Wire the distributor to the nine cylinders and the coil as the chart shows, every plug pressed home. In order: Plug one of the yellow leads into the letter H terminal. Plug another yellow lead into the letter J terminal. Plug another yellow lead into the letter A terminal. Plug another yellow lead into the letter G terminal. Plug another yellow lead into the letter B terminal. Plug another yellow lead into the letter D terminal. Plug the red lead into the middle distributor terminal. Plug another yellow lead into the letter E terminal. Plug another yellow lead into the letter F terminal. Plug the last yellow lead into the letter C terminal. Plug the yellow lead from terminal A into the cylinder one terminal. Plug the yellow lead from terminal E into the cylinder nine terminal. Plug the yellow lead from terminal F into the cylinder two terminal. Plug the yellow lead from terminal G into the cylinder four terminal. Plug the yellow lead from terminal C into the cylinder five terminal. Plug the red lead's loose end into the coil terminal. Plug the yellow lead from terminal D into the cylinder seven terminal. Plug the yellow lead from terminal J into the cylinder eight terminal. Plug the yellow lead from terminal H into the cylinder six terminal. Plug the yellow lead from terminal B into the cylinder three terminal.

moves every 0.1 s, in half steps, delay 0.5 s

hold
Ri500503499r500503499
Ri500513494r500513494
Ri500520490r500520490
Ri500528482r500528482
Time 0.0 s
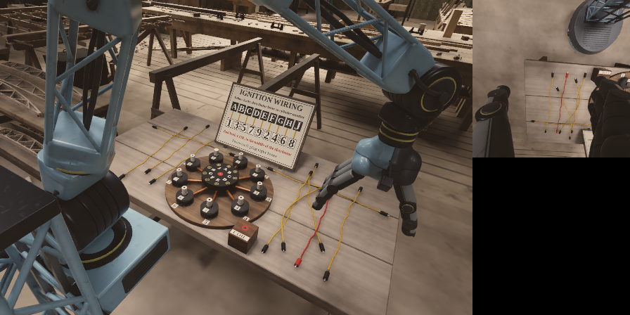C534 R574605358499600500413499549152t500408676i530590678m500590678r470590678e469490342

Ri500522485r500522485
Ri500515489r500515489
Ri500508494r500508494
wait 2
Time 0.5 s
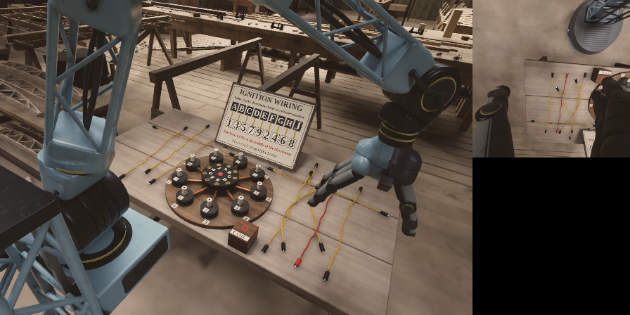C534 R574605358499600500413499549152t500408676i530605672m500590678r470605672e468490342

B495500501
B482500504
B470500507
B467500507
B476500506
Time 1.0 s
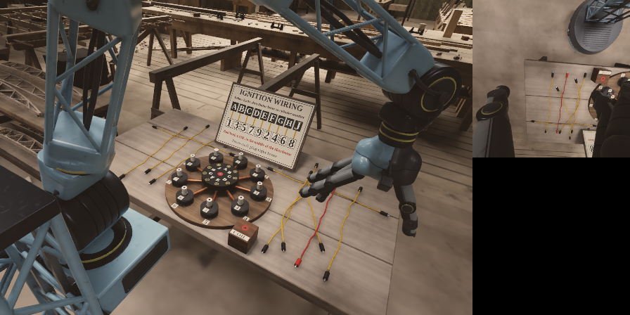C534 R574605358499600500413499549152t500407676i530624657m500590678r470624657e469490342

hold
hold
hold
hold
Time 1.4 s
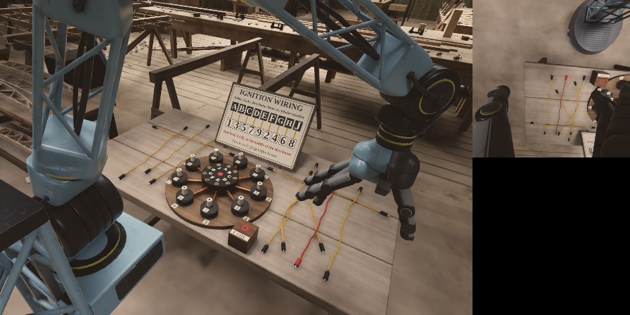C534 R570605354499600500413499548152t500407676i530625657m500590678r470625657e465490337

hold
hold
hold
hold
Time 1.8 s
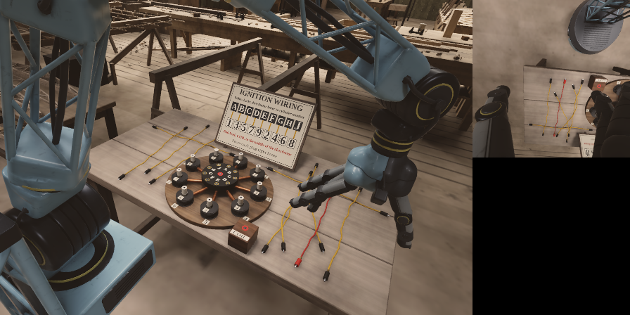C534 R567605350499600500412499547152t500407676i530625657m500590678r470625657e462490332

hold
hold
R500502500e506488497
Re511480497
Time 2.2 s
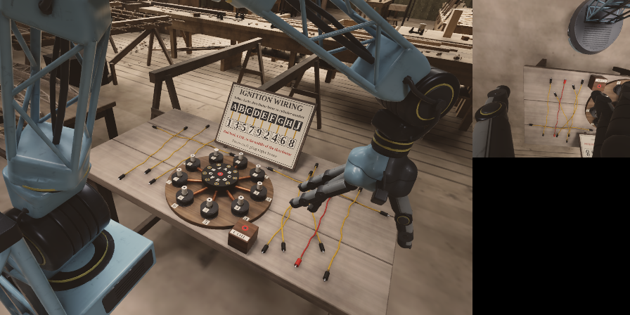C534 R567605350499600500412499547152t500407676i530625657m500590678r470625657e462490332

Re513474496
Re514474494
Re516470496
Re517468494
Re517466494
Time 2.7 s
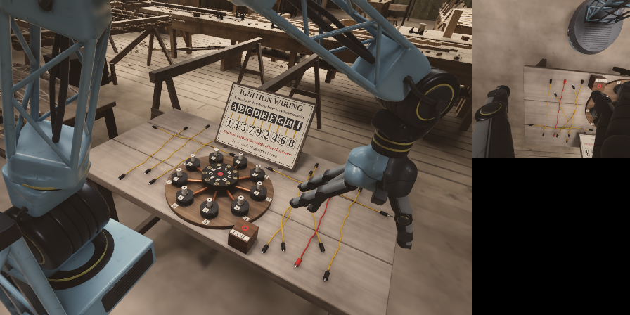C534 R567605350499600500412499548152t500407676i530625657m500590678r470625657e463489332

Re518468496
Re518470496
R500498500e516474496
Re513478496
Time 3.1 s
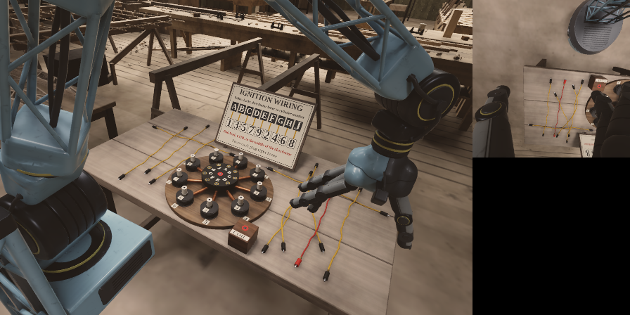C534 R567605350499600500412499548152t500407676i530625657m500590678r470625657e466483331

Re510482498
hold
hold
hold
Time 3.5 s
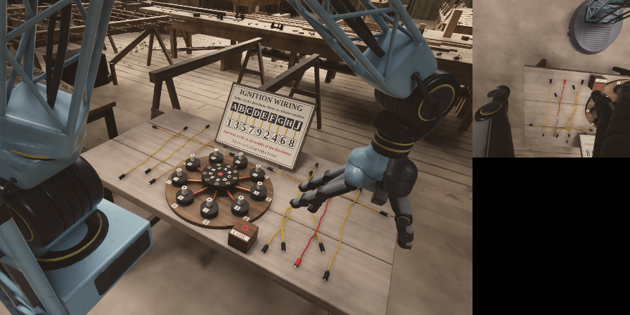C534 R567605350499600500412499548152t500407676i530625657m500590678r470625657e470477330

hold
hold
R500498500
E503496
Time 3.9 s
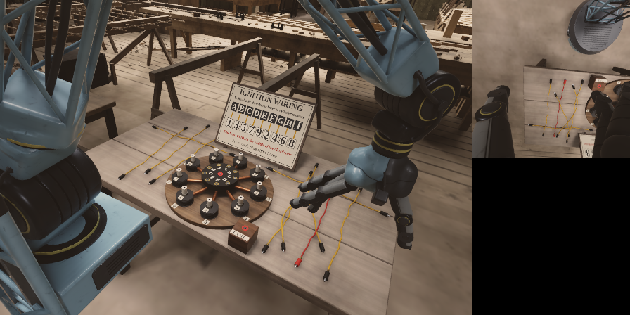C534 R567605350499600500412499547152t500407676i530625657m500590678r470625657e472473329

E506491
E508488
hold
hold
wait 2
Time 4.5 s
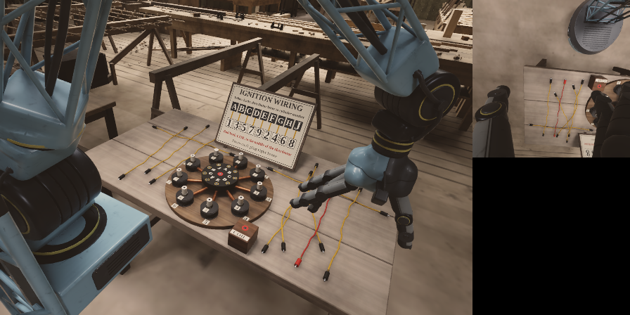C534 R567605350499600500412499547152t500407676i530625657m500590678r470625657e472473329

hold
hold
hold
hold
R500500503
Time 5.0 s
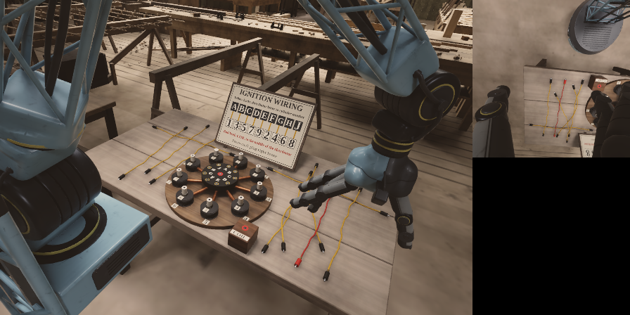C534 R567605350499600500412499547152t500407676i530625657m500590678r470625657e472473329

R498500507501502499500
R497500514504504499500
R495500518504506499500
R495502524504506499500
R495502530507508499500
R494502534509510497500
R492500538509512497500
R491500545511514497500
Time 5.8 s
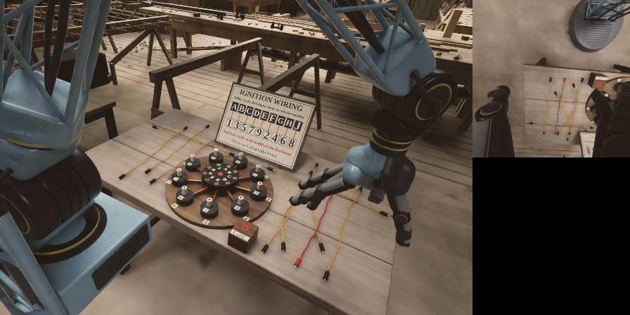C534 R567605351500600501413499549152t500407676i530625657m500590678r470625657e472473330

R491502551513514499500
R489502552514516497500
R489500558514518497500e491488514
R486500561514520497500e491488517
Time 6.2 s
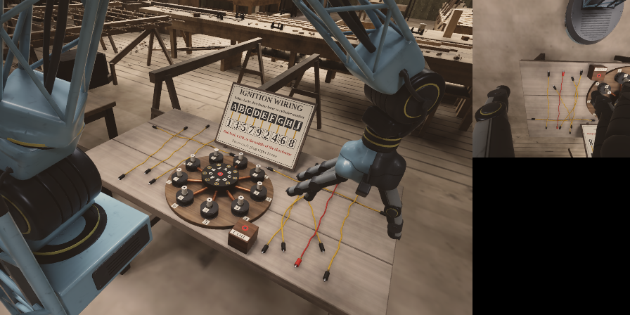C534 R566605359502600506416498555152t500407676i530625657m500590678r470625657e471472331

R486500563516522499500e490492513
R488500565518524499500e488496511
R486500566518526499500
R483502569518528499500
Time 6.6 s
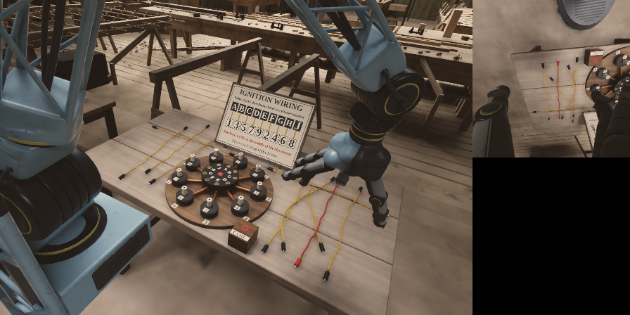C534 R564605370505599515424494564152t500407676i530625657m500590678r470625657e469471332

R483502572521530499500
R485502570521530499500
R486504572521532502500
R485508573521534502500e497498517
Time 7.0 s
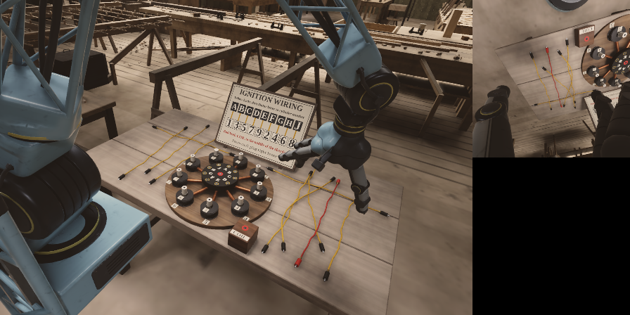C534 R562605384509596525436487576152t500407676i530625657m500590678r470625657e467470336

R485512573521536502500e500498520
R486516569521538502500e504500516
R486522563520538503500e511504514
R486526558518538502500
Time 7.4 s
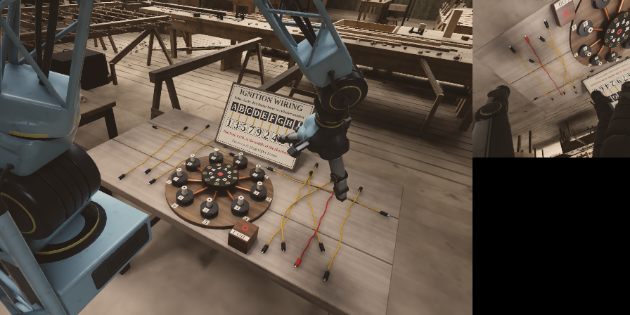C534 R558606399516592535454476586152t500407676i530625657m500590678r470625657e465469339

R485530553516538502500
R482532548514538503500
R482536542511538503500
R480538534510538504500
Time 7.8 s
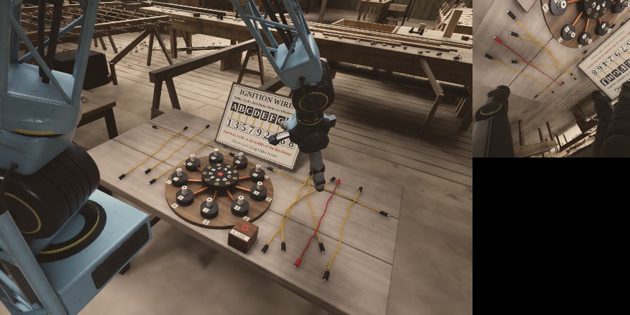C534 R556609415525587542480462590152t500407676i530625657m500590678r470625657e465468343

R477538531508538503500e531514518
R474538528507538502500
R473538524504538501500
R470534523503536503500
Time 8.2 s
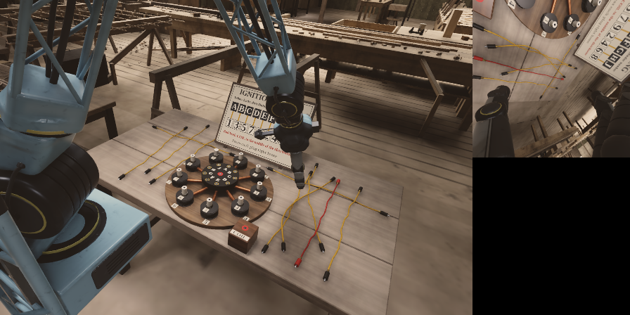C534 R553614425534584543504453588152t500407676i530625657m500590678r470625657e469470347

R466530525503534503500
R466524525503532503500
R466522525503530503500
R463518528503530506500
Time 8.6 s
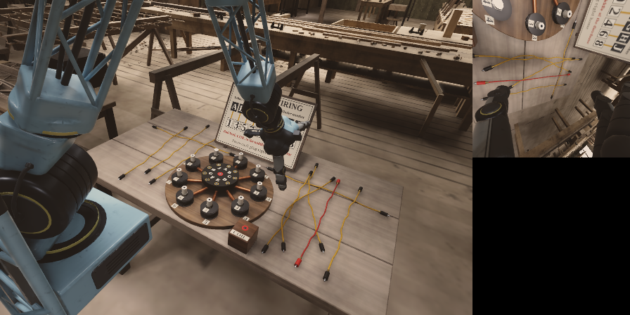C534 R548623432545582536533448579152t500407676i530625657m500590678r470625657e475473352

R460516530504530507500
R457516533507528507500
R456514535507528507500e498508544
R453512537508528509500e489506546
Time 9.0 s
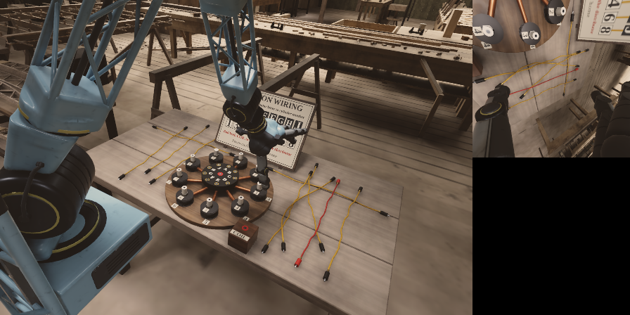C534 R541630437550583526553447566152t500407676i530625657m500590678r470625657e479476360

R447512540508528511500e488506545
R447514537510528513500e489506541
R446512536510530513500e488506539
R443512539510530513500e487506541
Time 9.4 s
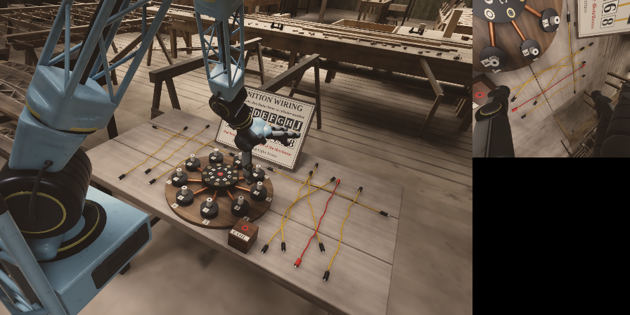C534 R533633443551584518569448550152t500407676i530625657m500590678r470625657e480478368

R438512540508528511500e485506539
R437512536508528511500e484506538
R437512533508528511500e482504536
R436510531508528511500e482504536
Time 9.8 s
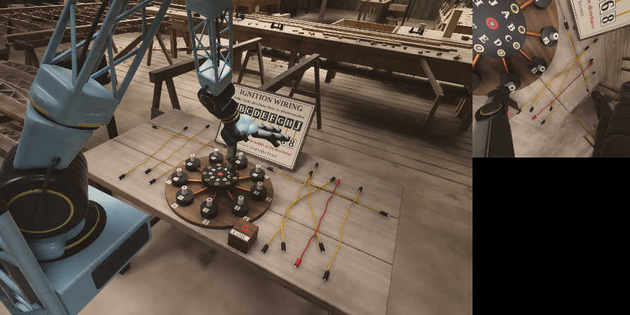C534 R522636451547587513582451530152t500407676i530625657m500590678r470625657e478479378

R433510531507526510500e481506535
R433510528505526511500e480506534
R432510527505526511500e478506532
R433510526505526511500e478506532
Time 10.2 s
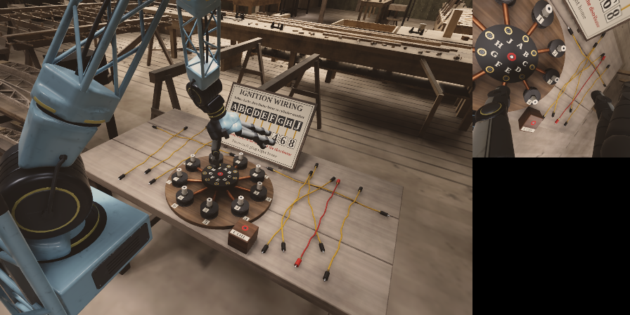C534 R509639459542590509590457508152t500407676i530625657m500590678r470625657e475480386

R432510524504526510500e478506532
R432508521503526511500e478504529
R432508519503524511500e477504528
R433508517503524509500e478504526
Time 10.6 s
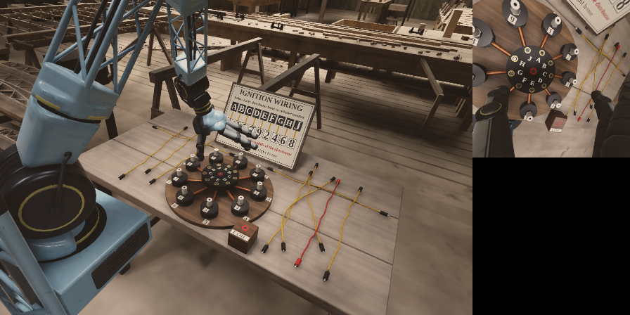C534 R494641465537593505592464487152t500407676i530625657m500590678r470625657e470481394

R433508514503522509500e477506525
R435506513501522510500e477504522
R436506512500522508500e477504522
R438506510500520508500e480506522
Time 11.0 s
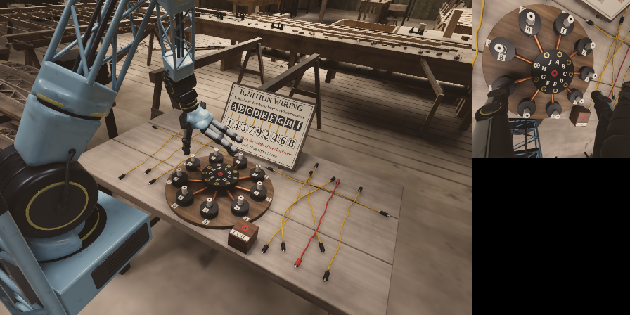C534 R479643470530595502590472467152t500407676i530625657m500590678r470625657e465482401

R438506510500520508500e480506519
R440504507498520507500e480504519
R445504506500518506500e480504517
R448504506500516506500e481502515
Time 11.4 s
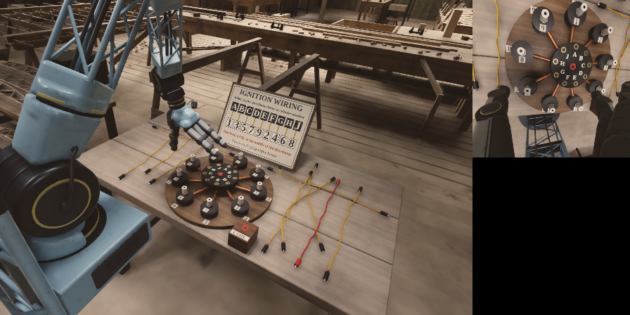C534 R465644473525597498585478451152t500407676i530625657m500590678r470625657e460483407

R449502505498516507500e481504515
R450502503497514506500
R455502502499514504500
R456502501499512504500e484502510
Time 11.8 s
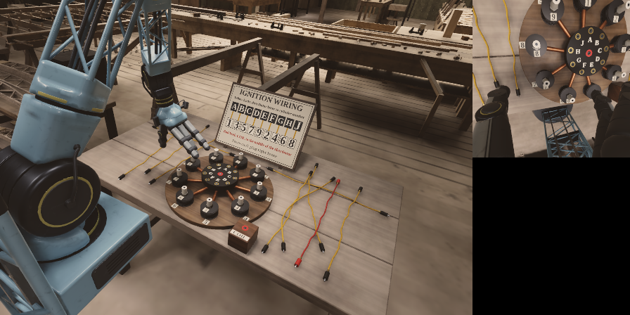C534 R452646475520598495577481439152t500407676i530625657m500590678r470625657e455484411

R462502501499512504500e483502508
R463502502499510504500e486502508
R467502501499510504500e489502508
R472500499500508503500
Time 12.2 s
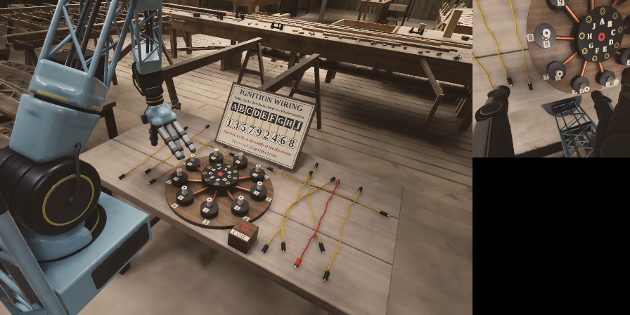C534 R441646476515598492570483431152t500407676i530625657m500590678r470625657e450485415

R475500500500508503500
R479500498499506501500
R483502500499506501500
R486500500
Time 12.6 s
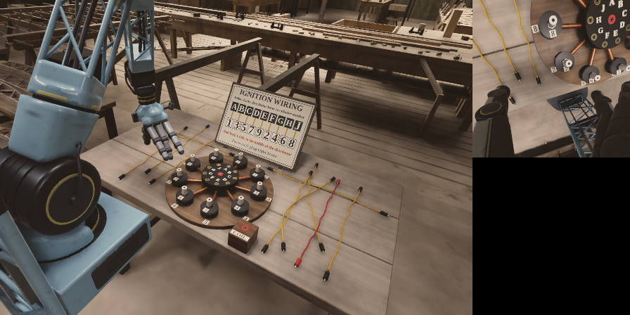C534 R433647476512599490564484425152t500407676i530625657m500590678r470625657e447486417

R489500500500502503500
hold
Re493500501
hold
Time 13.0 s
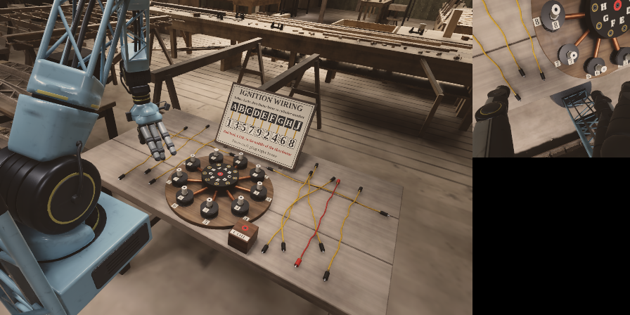C534 R428647476510599489560485422152t500407676i530625657m500590678r470625657e445486418

hold
hold
hold
hold
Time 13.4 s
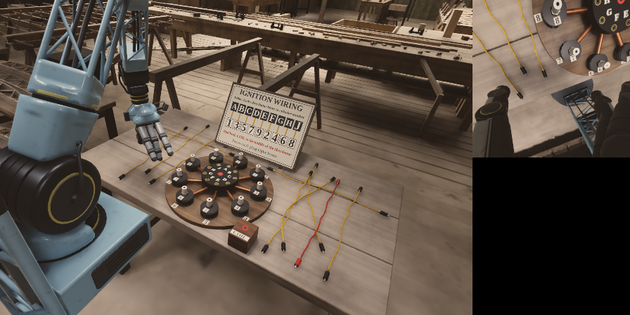C534 R426647476509599488559485421152t500407676i530625657m500590678r470625657e444486418

R499530499t500502500m500498500e519522523
R500560500500502500500t500506500m500494500e526540544
R501580501t500509500m500491500e513550554
R497580500500500500500t500510500m500490500
